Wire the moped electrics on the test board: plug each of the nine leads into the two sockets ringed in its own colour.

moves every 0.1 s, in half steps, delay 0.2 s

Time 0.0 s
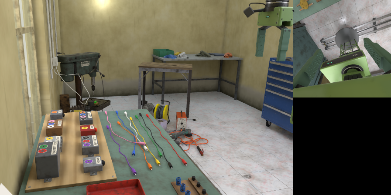C515 R596522464501600500484500599104e668369475

hold
B500498500
B500492499
B500484498
B500475497
B500467496
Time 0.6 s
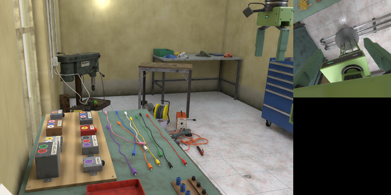C515 R595522466501600500484500599104e668369476

B500460496
B500454495
B500449494
B500444493
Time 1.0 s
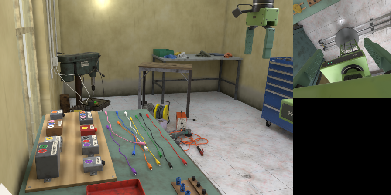C515 R591522481501600500486500599104e664369489

B501439493
B501436493
B501434492
B502433492
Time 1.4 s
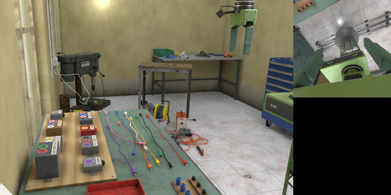C515 R584522507501600500488500599104e658369512

B502433492
B503433493
B503435493
B503438493
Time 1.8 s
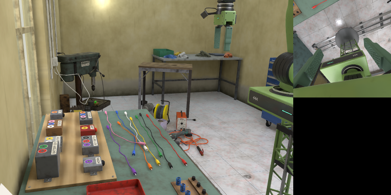C515 R576522538501600500490500599104e650369541

B504443493
B503448494
B503453494
B503459495
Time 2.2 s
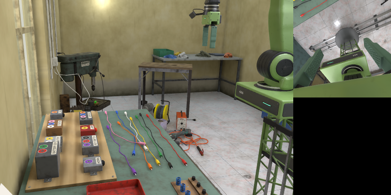C515 R569522565501600500492500600104e643369567

B502466496
B502473497
B502481498
B501489499
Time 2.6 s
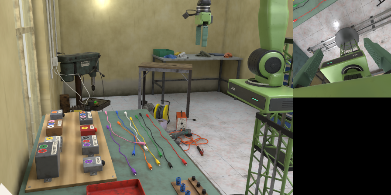C515 R565522583501600500493500600104e638369585

hold
hold
hold
hold
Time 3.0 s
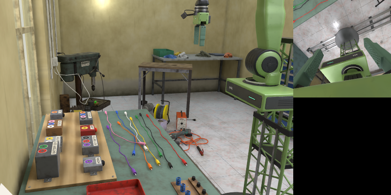C515 R563522587501600500494500600104e636369591

hold
hold
R500498500e507506501
Re517512501
Re524520502
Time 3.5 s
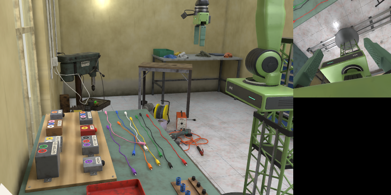C515 R563522587501600500494500600104e637369590

Re530526502
Re534532503
Re538536501
Re540540502
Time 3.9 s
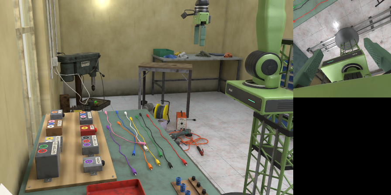C515 R563522587501600500494500600104e641373591

Re538542501
Re537542502
Re533540501
Re530538502
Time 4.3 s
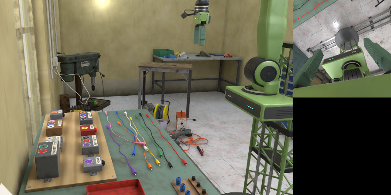C515 R563521587501600500494500600104e649381591

Re526534501
R500502500e520528501
Re513522500
R500502500
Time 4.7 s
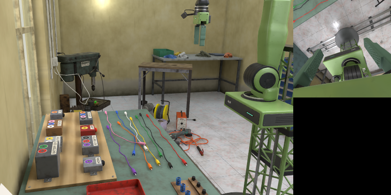C515 R563521587501600500494500600104e656389592

hold
hold
hold
hold
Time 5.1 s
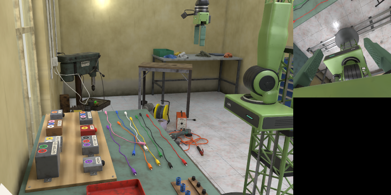C515 R563522587501600500494500600104e658392592

R500502500e503506500
R500510500e503514500
R500522500e503524500
R500534500e500534500
R500544500e497540500
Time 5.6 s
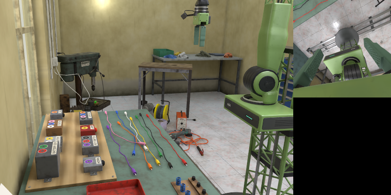C515 R563523587501600500494500600104e658393592

R500552500e492542501
R500550500e494542500
R500546500e497542500
R500540500e503542500
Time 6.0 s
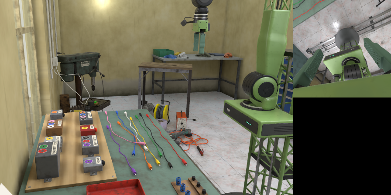C515 R563532587501600500494500600104e657401592

R500542500e500542500
R500540500e500542500
R500540500e500542500
R500542500e500542500
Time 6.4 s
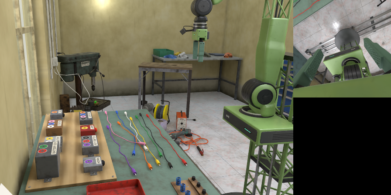C515 R563541587501600500494500600104e657410592

R500542500e500542500
R500540500e503542500
R500540500e503542500
R500542500e500542500
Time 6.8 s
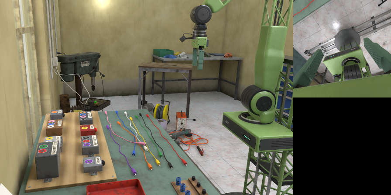C515 R563550587501600500494500600104e657419592

R500542500e500542500
R500540500e503542500
R500534500e507542501
R500524500e510536501
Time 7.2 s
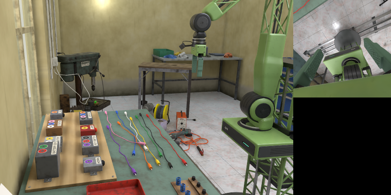C515 R563559587501600500494500600104e657429592

hold
R500502500
hold
hold
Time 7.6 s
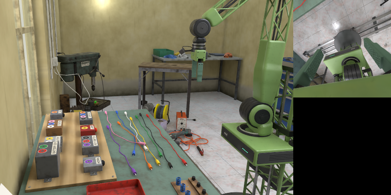C515 R563564587500600500494500600104e659436592

hold
R491502482498504496460
R480502465494510492460
R468506445492516488460
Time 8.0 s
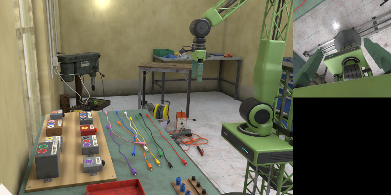C515 R563564587501600500494500600104e658435592

R463510432490520484460
R453514416489522483463
R446516408487522481500
R448518404487522481500
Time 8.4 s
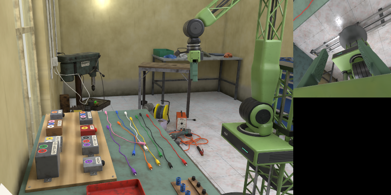C515 R558565576509599495505505600067e645435591

R445522404484524482500
R446522405484524482500
R446524405487524481500
R446526405487524481500
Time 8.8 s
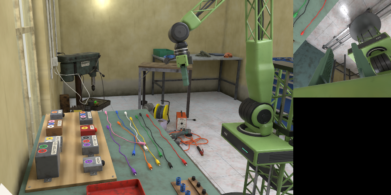C515 R546569556521596483523512597044e622437586

R445526407486524483500
R445528407486524483500
R448530407486524483500
R446532408484524482500
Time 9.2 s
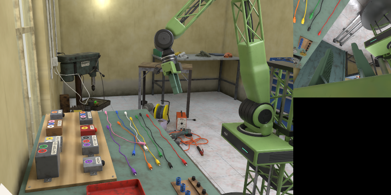C515 R535574536530591470541516590044e601442578

R444534408485524480500
R444536408487524481500
R446536408486524483500
R447538411486526483500
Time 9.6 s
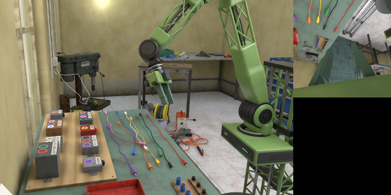C515 R523581516536583457558517580044e581450569

R445542413487526481500
R447542414486524483500
R447546414486524483500
R448552415487524481500
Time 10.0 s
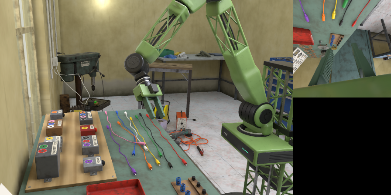C515 R512589496537573443574514566044e564459560

R449556418487526481500
R451562425486526483500
R454566430486524483500
R461570444487522484500
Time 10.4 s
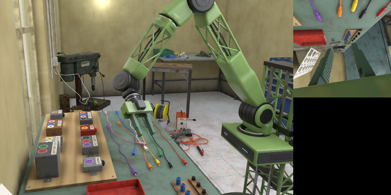C515 R502600478536562431585508551044e548472550

R472568458490518487500
R484554479494514492500
R492542491495508496500
R498522499
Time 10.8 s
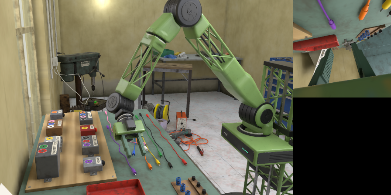C515 R494614465532552421593501537044e534486542

hold
hold
hold
R497516497502500501480
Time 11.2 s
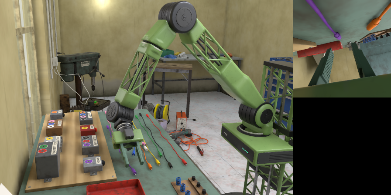C515 R493620464530550418594500534044e530491540

R497532497
R497538497
R499530502
R500518500
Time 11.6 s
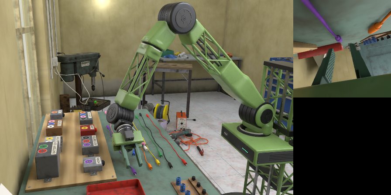C515 R492623464529550419594500534030e529492539

R500510500
hold
R500502500500500500476
hold
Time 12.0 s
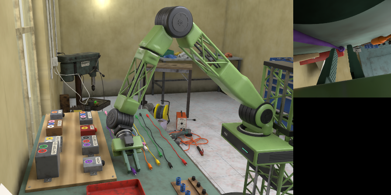C515 R492628464529550419594500534024e527495538

hold
hold
hold
hold
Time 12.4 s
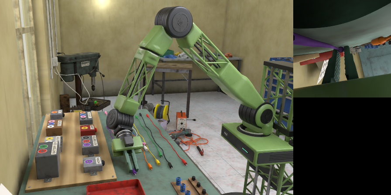C515 R492628464529550419594500534011e526496538

hold
R500492500502498501500
R500482500505496504500
R497470503508494509500
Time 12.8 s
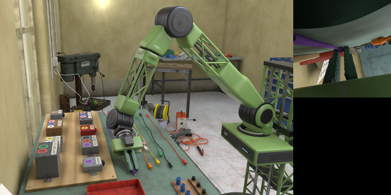C515 R492628464529550419594500534010e527496538

R494464508511490517500
R484462513518484523500
R475462518521482525500
R468466523521482528500
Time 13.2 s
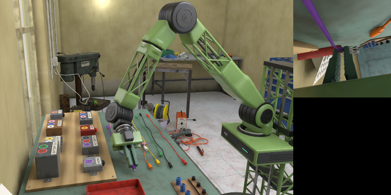C515 R492622464529557423592505539010e531490539

R465470526521482528500
R463476526521482528500
R461478528521480528500
R460478529522480526500
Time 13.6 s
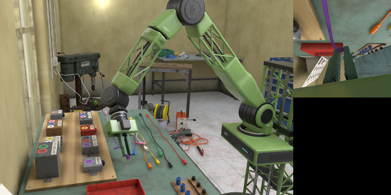C515 R485615469526573437584516553010e539483541

R458480528524482528500
R457482529521482528500
R457480529521482528500
R456484531521482528500
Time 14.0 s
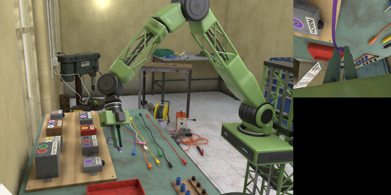C515 R476611475518586453571522567010e543479542

R456484531522482529500
R455486532522482529500
R454486530521482528500
R454486530521482528500
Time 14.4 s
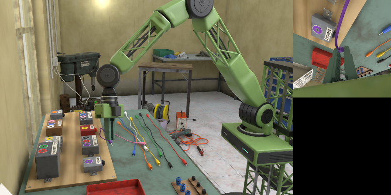C515 R467607482504595468556524579010e547476542

R453488531522482526500
R453490531522482526500
R452492533521482528500
R452494533521482528500
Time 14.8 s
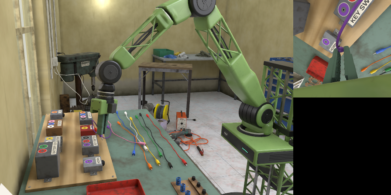C515 R457604488488598483540520590010e549474542

R453498531522482529500
R456510531522482529500
R461518528521482528500
R475530518519484524500
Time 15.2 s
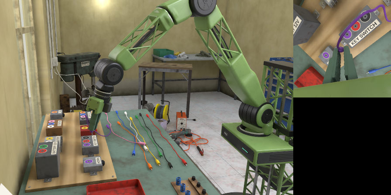C515 R446602495470595495523512596010e549474541

R491536508515488520500
R499530502510492513500
R500524500506494508500
R500514500
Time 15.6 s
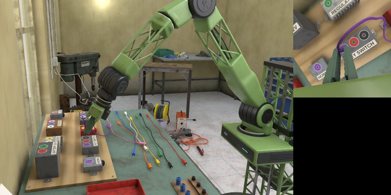C515 R441608499453588503510502599010e548476539

hold
hold
hold
R503508500
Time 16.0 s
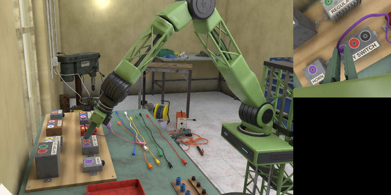C515 R440611499450586504507500600010e547477537

R503516500502500501500
R500518500
R500516500
R500516500
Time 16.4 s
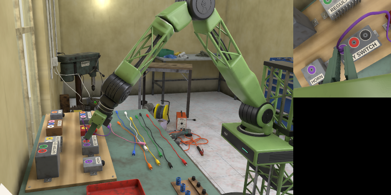C515 R441613499450586504507499600010e547478536

R500518500
R497520500
R497524500
R496528502
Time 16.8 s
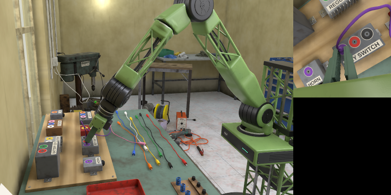C515 R441616499449586505507499600010e545480536

R496532502
hold
R497524500
R499512502
